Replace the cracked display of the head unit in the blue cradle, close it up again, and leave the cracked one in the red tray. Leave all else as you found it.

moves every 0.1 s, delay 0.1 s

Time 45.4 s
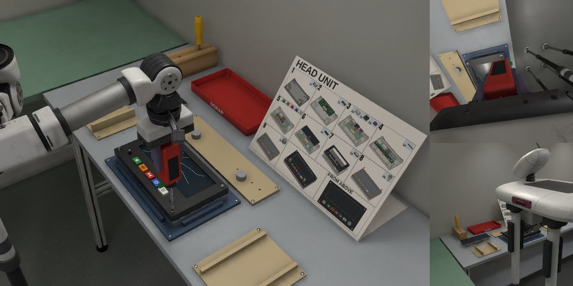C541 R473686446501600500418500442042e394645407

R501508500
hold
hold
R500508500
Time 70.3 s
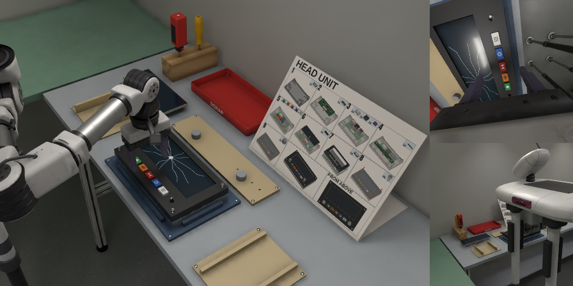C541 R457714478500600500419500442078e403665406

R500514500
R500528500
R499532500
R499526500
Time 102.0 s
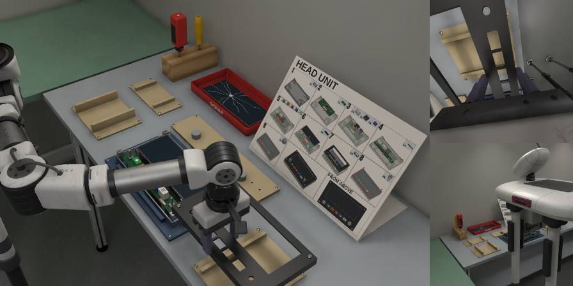C541 R501714415499600499418499442061e412665410

R485499521
R484500521
R484500522
R484500522
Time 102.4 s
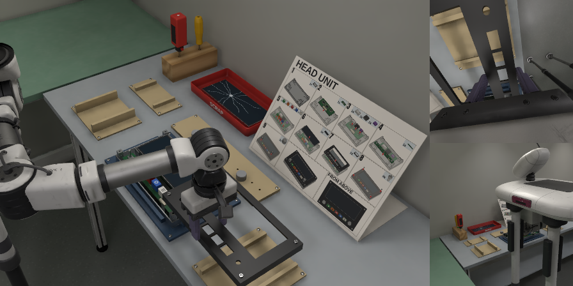C541 R494714424500600499418499442061e407665408

R485499522e494505497
R485499521
R485500522
R485500522
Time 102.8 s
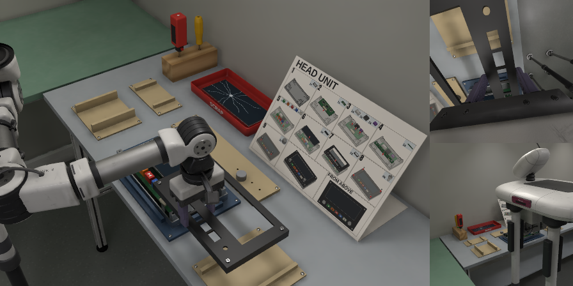C541 R487714434499600499418499442061e403667406

R484499522
R484499521
R485499521
R485500522
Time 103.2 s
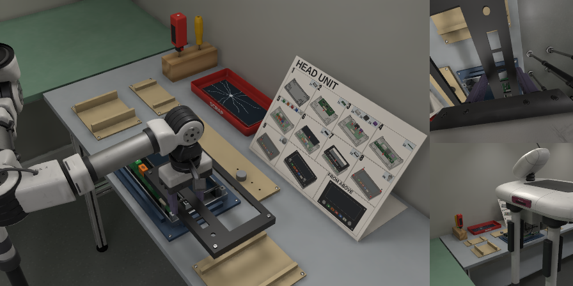C541 R482714442500600499418499442061e401667405

R485500522
R484500522
R484499521
R484499521
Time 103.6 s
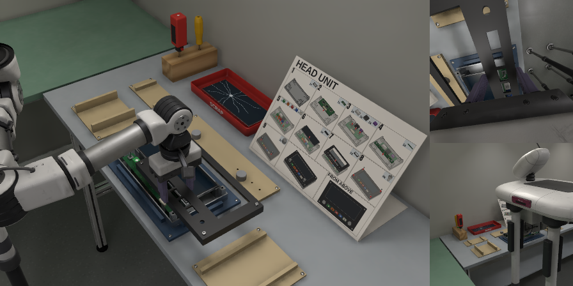C541 R476714451500600499418499442061e400667405

R485499521
R485500522
R485500522
R484500522
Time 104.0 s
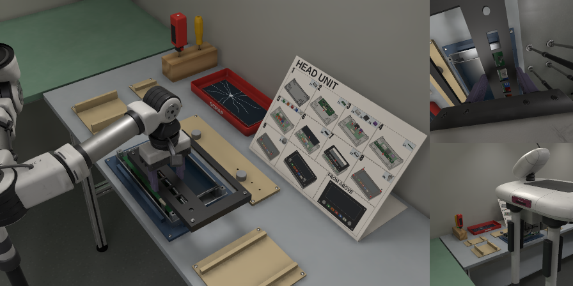C541 R469714460500600499418499442061e400666405

R484500522
R485500521
R485502521
R485505521
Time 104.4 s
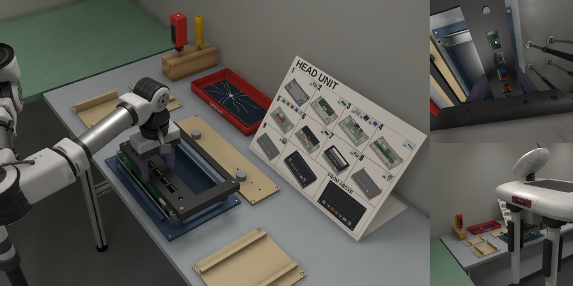C541 R462714470500600499418499442061e402666406

R486508519e506509502
R490510513e505509500
R495511508
R498508504
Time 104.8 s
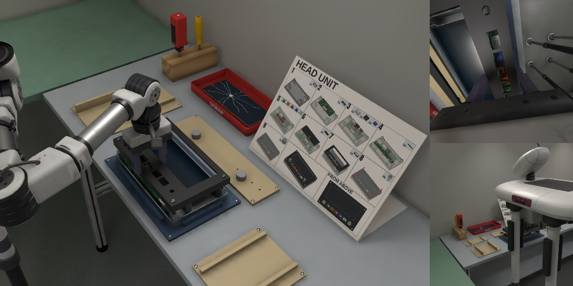C541 R458717477500600499418499442061e404668406

hold
hold
hold
R500503499
R500508499
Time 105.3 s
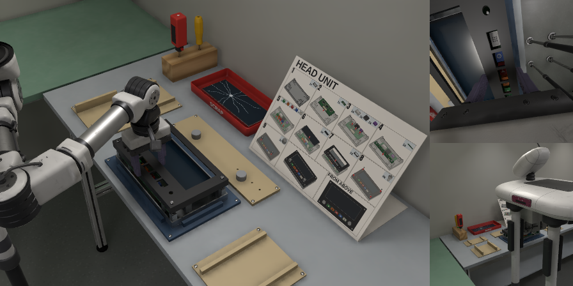C541 R457719478500600499418499442061e404669406

R500511500
R500511500
R500509500
R500505500
